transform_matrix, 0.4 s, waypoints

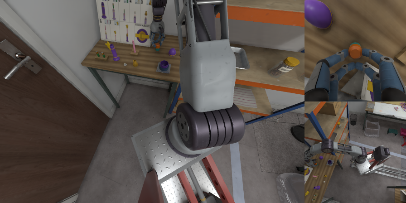R 949 -183 845, 0 0 -100, 3 100 0, 28, tips 18 -21 146, 18 22 146, -18 6 141, -18 -6 141. Base. Head -25 62. Camera 287 163 1314, 43 -20 -88, -42 -91 0
matrix: -0.999 0.032 0.005 0.949 0.032 0.999 -0.003 -0.183 -0.005 -0.003 -1.000 0.845; gripper: 0.028; thumb: 0.018 -0.021 0.146; index: 0.018 0.022 0.146; middle: -0.018 0.006 0.141; ring: -0.018 -0.006 0.141
base: 0.000 0.000 0.000
head: -0.437 1.083

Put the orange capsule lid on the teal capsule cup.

matrix: -0.999 0.032 0.008 0.931 0.032 0.999 -0.002 -0.179 -0.008 -0.002 -1.000 0.879; gripper: 0.013; thumb: 0.018 -0.005 0.140; index: 0.018 -0.002 0.137; middle: -0.018 0.000 0.138; ring: -0.018 0.000 0.138
